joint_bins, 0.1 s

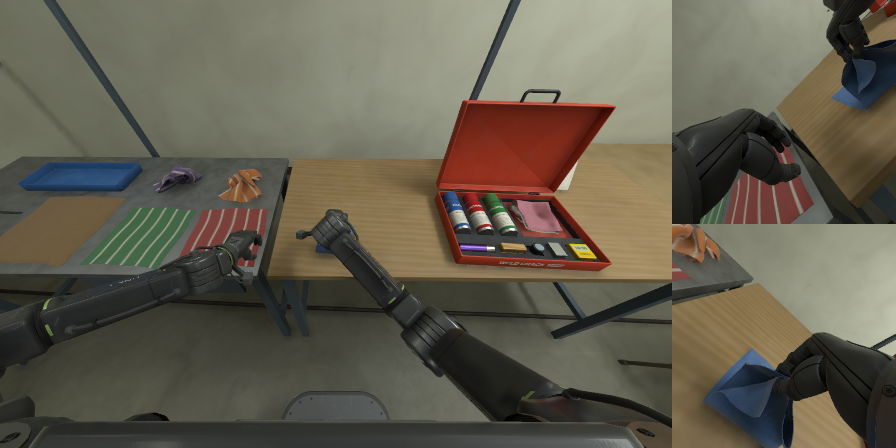R joints 31 -1 -42 87 -16 -77 48, 582 15 92, 19 -2 -98, 98 -8 20, 0, tips 13 31 105, 18 43 106, 4 42 107, -10 39 102, -24 40 92. L joints 39 68 -71 123 3 -45 75, 495 229 107, 33 -6 -94, -93 17 -34, 24, tips 13 -21 105, 17 -58 105, 4 -58 105, -10 -58 102, -23 -60 92. Torso joints 768. Base. Head 0 49. Camera 131 2 636, 66 0 -75, 0 -100 0

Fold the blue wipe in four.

138 128 126 114 141 129 129 0 128 128 128 128 128 128 128 128 128 128 128 128 128 128 128 128 128 128 128 128 128 128 76 128 128 128 128 128 128 128 128 128 128 128 128 128 128 128 128 128 128 128 128 128
